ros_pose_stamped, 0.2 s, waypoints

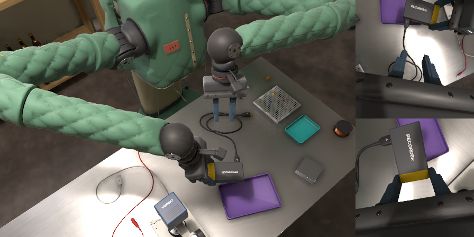R 675 -280 119, 24 32 -92, 80 -60 0, 55. L 598 -166 210, 32 -24 -92, -59 -81 1, 32. Camera 936 -505 931, -48 27 -83, 59 80 -9
right_pose: {position: {x: 0.6745, y: -0.2799, z: 0.1188}, orientation: {x: -0.875, y: -0.439, z: -0.182, w: 0.091}}
right_gripper: {position: 0.0555}
left_pose: {position: {x: 0.5980, y: -0.1664, z: 0.2098}, orientation: {x: 0.931, y: -0.302, z: 0.194, w: 0.068}}
left_gripper: {position: 0.0317}

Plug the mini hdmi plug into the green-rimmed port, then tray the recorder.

right_pose: {position: {x: 0.7179, y: -0.2623, z: 0.0990}, orientation: {x: -0.871, y: -0.446, z: -0.181, w: 0.098}}
right_gripper: {position: 0.0455}
left_pose: {position: {x: 0.5851, y: -0.1574, z: 0.2202}, orientation: {x: 0.931, y: -0.302, z: 0.193, w: 0.067}}
